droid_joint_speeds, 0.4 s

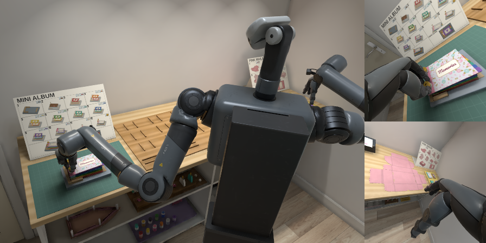R joints 27 79 -12 130 65 -82 50, 537 -283 338, 0 0 -100, 100 0 0, 96, tips 17 -13 122, 29 106 123, 6 107 125, -18 107 121. L joints -44 11 68 111 52 -66 -11, 10 696 87, -2 0 -100, -59 -80 1, 12, tips 17 -33 123, 25 -61 125, 6 -61 124, -13 -41 58. Torso joints 719. Base. Camera -699 115 847, 84 15 -52, 21 -97 7

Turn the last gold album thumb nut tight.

[-0.01, 0.00, 0.00, 0.00, 0.00, 0.01, 0.00, 0.00, 0.000, 0.000, 0.000, 0.000, 0.000, 0.000, 0.000, 0.000, 0.000, 0.000, 0.000, 0.000, -0.07, 0.70, 0.12, -0.93, 1.38, -0.78, -2.28, 1.00, 0.000, 0.000, 0.000, 0.000, 0.000, 0.000, 0.000, 0.000, 0.000, 0.000, 0.000, 0.000, 0.002, 0.000, 0.000, 0.000]
